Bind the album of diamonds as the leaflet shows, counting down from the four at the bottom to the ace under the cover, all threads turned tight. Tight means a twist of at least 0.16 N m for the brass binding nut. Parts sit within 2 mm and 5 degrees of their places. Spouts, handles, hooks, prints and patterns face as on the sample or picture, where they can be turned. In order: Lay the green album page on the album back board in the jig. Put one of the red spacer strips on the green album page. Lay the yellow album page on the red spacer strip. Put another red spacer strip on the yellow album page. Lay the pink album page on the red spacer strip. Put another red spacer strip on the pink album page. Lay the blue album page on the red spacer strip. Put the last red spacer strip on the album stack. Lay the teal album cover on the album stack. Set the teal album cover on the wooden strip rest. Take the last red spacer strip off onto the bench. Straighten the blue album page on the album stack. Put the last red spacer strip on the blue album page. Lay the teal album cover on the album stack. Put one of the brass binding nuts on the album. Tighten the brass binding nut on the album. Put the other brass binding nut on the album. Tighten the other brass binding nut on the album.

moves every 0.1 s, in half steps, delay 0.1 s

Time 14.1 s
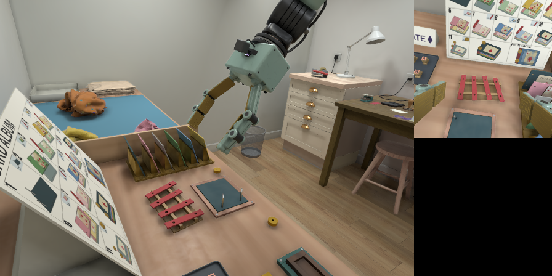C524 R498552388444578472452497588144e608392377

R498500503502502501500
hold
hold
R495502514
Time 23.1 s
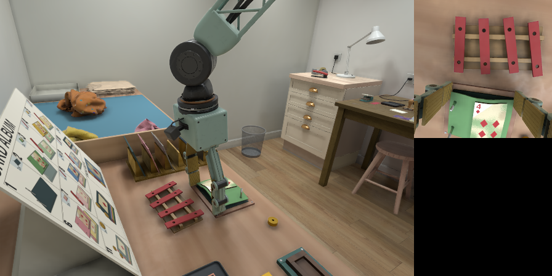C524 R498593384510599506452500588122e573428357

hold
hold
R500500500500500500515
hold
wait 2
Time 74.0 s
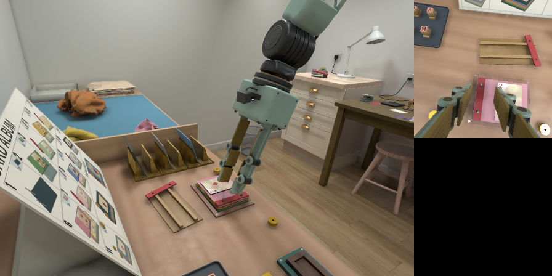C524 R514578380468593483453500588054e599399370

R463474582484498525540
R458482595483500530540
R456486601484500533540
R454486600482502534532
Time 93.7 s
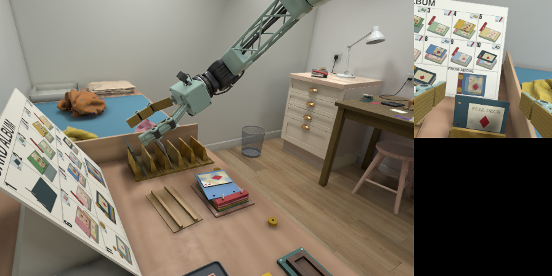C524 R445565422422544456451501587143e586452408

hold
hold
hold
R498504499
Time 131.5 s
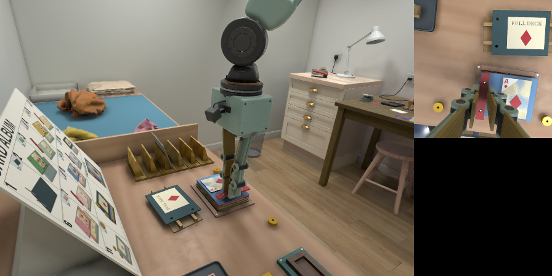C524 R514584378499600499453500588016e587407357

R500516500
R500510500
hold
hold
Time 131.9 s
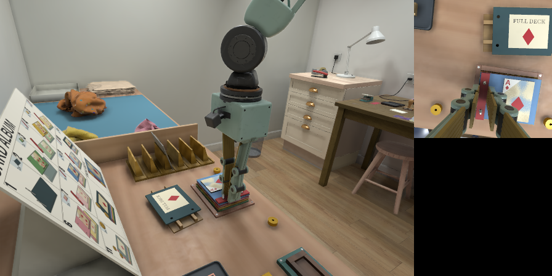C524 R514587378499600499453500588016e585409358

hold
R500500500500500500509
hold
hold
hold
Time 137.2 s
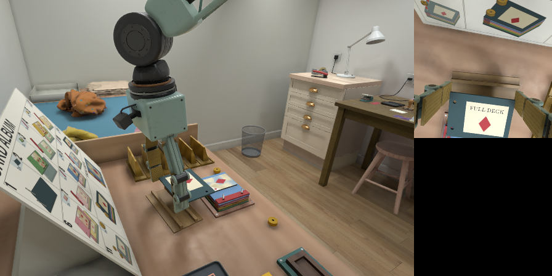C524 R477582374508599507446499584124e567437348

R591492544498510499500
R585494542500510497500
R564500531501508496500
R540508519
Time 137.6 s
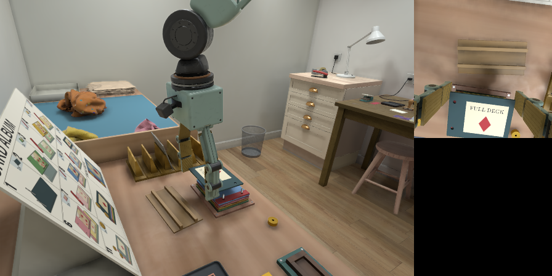C524 R495580383507600505451499587124e576422355

R517514507499502494500
R506512502
R499508502
R498502499
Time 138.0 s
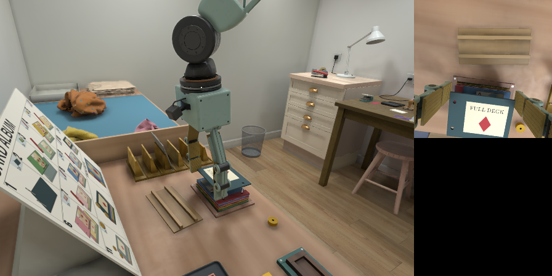C524 R499582384509599505453500588124e578421357

hold
hold
R500502500
R498508499
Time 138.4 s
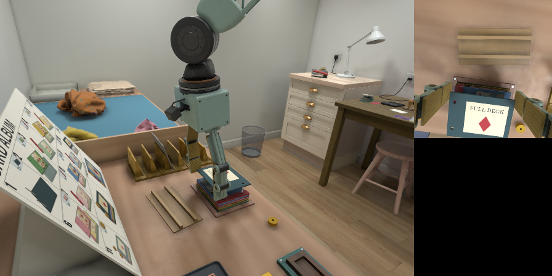C524 R499583384509599505453500588124e577422357

R498512499
R498514499
R500514500
R500516500
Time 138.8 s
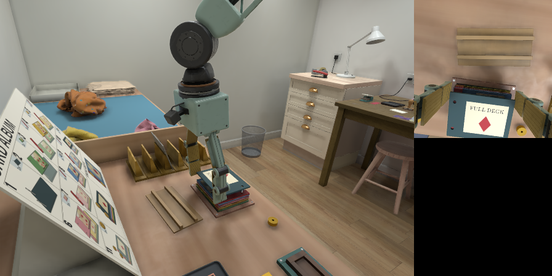C524 R498585384510599505453500588124e576423357

R500516500
R500516500
hold
hold
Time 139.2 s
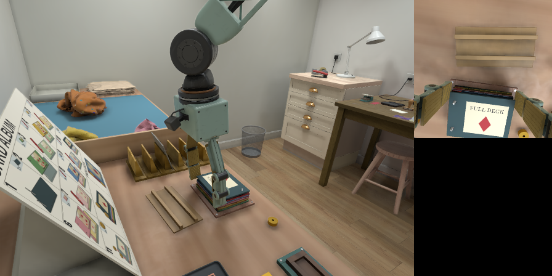C524 R498588384510599505453500588124e575425357

hold
hold
R500502500500500500513
hold
R500500500
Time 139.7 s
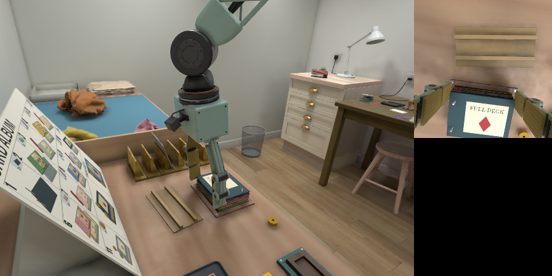C524 R498588384509599505453500588124e575425357

hold
hold
hold
hold
hold
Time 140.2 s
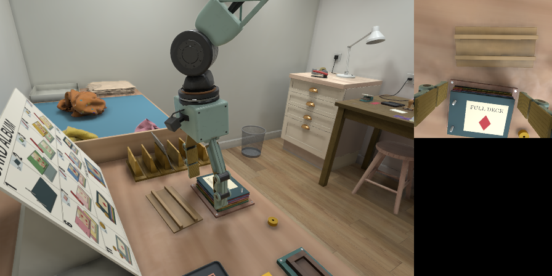C524 R498588384509599505453500588137e575425357

R500490500
R500474500
R499450502499492502500
R500436503497480500500
R503434510496456499500
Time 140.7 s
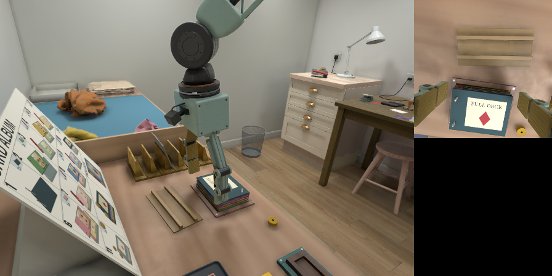C524 R498582384508600505449500586137e578419357

R506446519493436500460
R508464533493426500460
R511480545492426501460
R516500556493426500460
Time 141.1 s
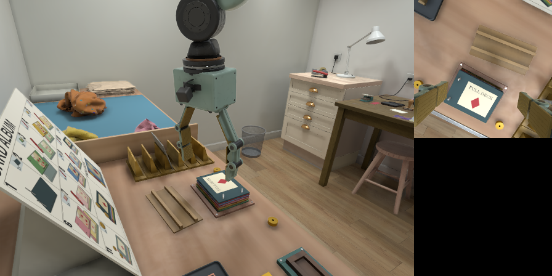C524 R499572388506600504421502561136e582414358

R519514566494428501460
R518524570496428502460
R519530573495428504460
R519530576495428504460
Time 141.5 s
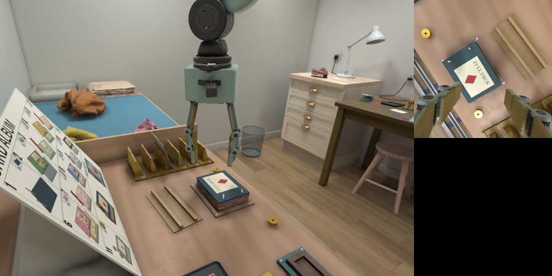C524 R503574400504600502401503513081e585414367

R519530576498430503469
R518530567499438504500
R514532555500452503500
R510530537500470503500
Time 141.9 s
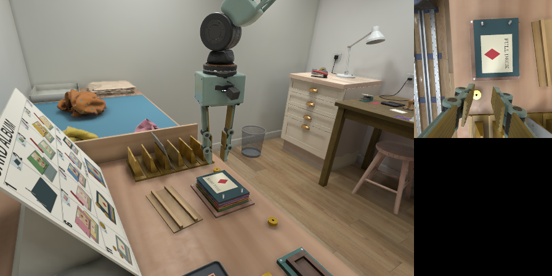C524 R506580415501600500407501464036e587418378

R503528517
R500518503
hold
hold
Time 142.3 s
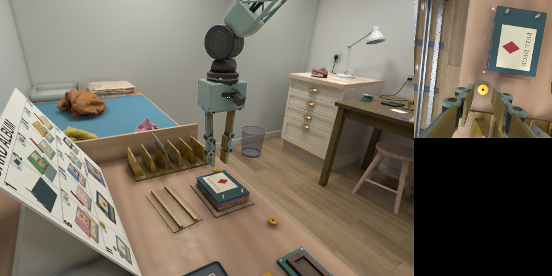C524 R508586420500600500412500452036e586422382

hold
hold
R500504500
R500510500
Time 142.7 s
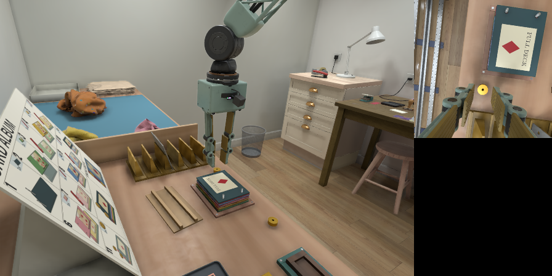C524 R508586420500600500412500452036e586422382

R500520500500502500500
R500526500
R500528500500502500500
R503524500500502500500
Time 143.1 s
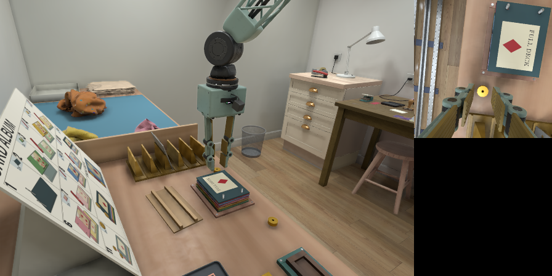C524 R508590420500600500412500453036e585424382

R502518501
R500510500500502500500
hold
hold
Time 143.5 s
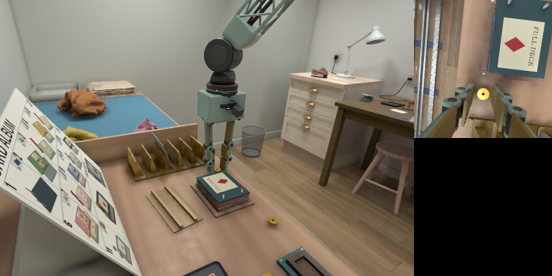C524 R508593420500600500411500454036e584426383

hold
R500500500500500500482
hold
hold
hold
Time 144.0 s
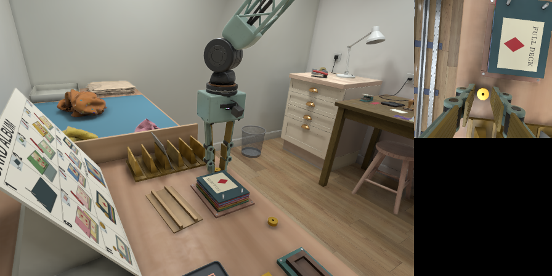C524 R508593420500600500411500455027e584426383

hold
hold
R500500500500500500495
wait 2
R500494500
R500486500500498500500
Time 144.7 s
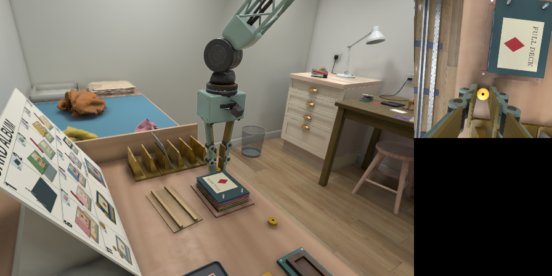C524 R508593420500600500411500455022e584426383

R500472500500490500500
R500462500500478500500
R501456498501452498500
R501456496500430497500
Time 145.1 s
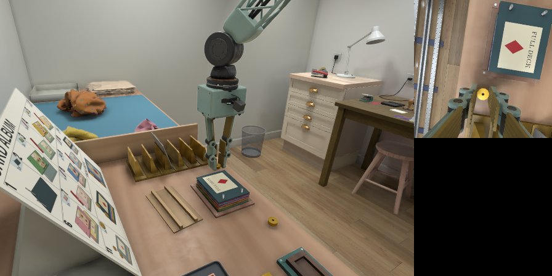C524 R508587420500600500417500445022e586421382

R500460490500420497500
R501468486498418499500
R502478477500418500500
R503482472500418500500
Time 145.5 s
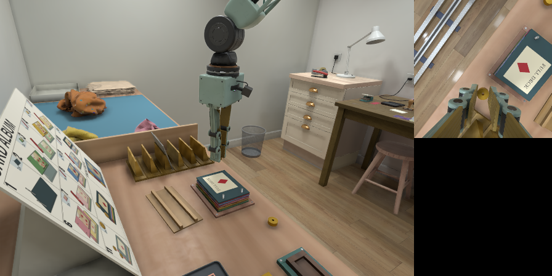C524 R508580418500600500453500412022e588418380

R503488465498418499500
R503494462500418497500
R502498460498418499500
R503496458498418499500
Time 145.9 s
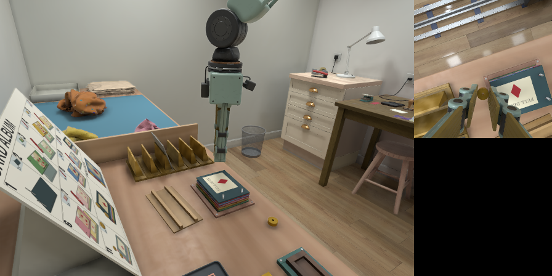C524 R508577412500600500510500401022e589414376

R505496459498418499500
R503496458498418499500
R503496458498418499500
R503496458498418499500
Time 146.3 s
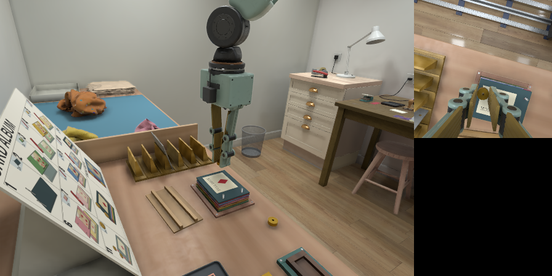C524 R509577403500600500564500423022e589411371

R505496459498418499500
R505496459497416500500
R503496458497416500500
R502494460500418500500
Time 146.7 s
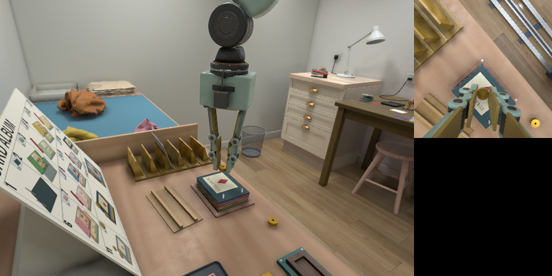C524 R510576395501600500596500472022e589409366

R503496458500418500500
R503496458498418499500
R503498458498418499500
R505498459498418499500
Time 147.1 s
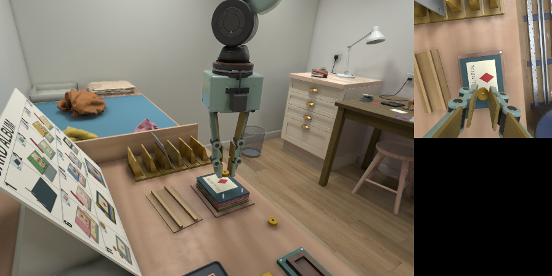C524 R511575386500600501595500531022e589406360

R505496459498418499500
R502494460497420500500
R502500467498434499500
R503506475498452499500
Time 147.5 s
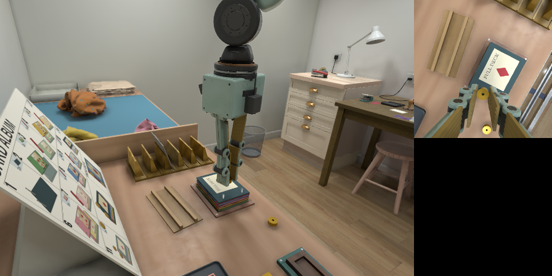C524 R511574378500600500562500578022e589404355

R502512484498474499500
R500512493
R498508499
R499502502499500502500
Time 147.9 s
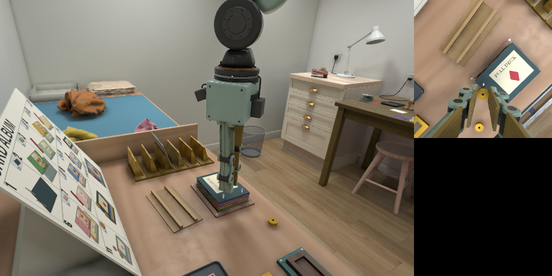C524 R512576374501600500543500590022e588405354

R500500500
hold
R500500500502500501500
R496502502
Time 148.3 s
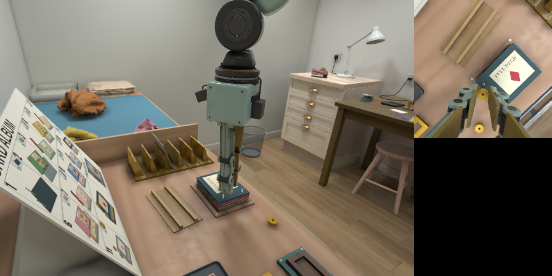C524 R512577374500600500543500591022e588405354

R493506502
R492512504
R491516506
R492516504
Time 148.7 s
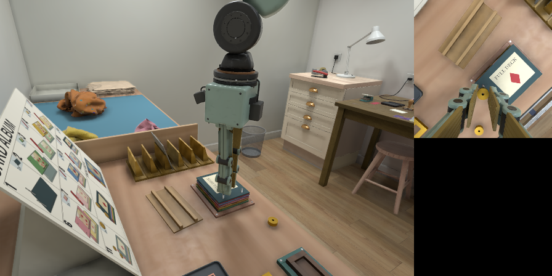C524 R511578374500600500542500591022e587406354

R493516502
R497512500
R500510500
R500510500
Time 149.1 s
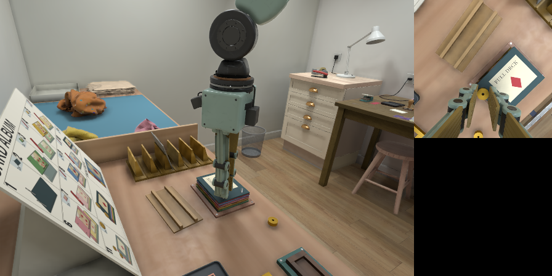C524 R509581375500600500542500591022e585408355

R500510500
R500510500
hold
R500502500
